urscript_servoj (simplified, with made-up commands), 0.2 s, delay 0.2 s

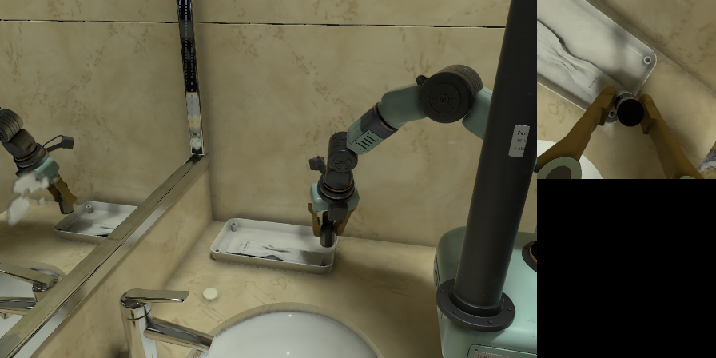R joints -69 53 83 -34 33 76, 272 359 91, 37 13 -92, 34 -94 1, 27. Torso joints 774. Camera -548 271 594, 87 23 -43, 25 -97 -2
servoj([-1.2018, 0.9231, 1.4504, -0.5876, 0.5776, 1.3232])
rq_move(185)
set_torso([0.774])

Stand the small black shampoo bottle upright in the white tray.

servoj([-1.0624, 1.1868, 0.9975, -0.3626, 0.6196, 0.7979])
rq_move(197)
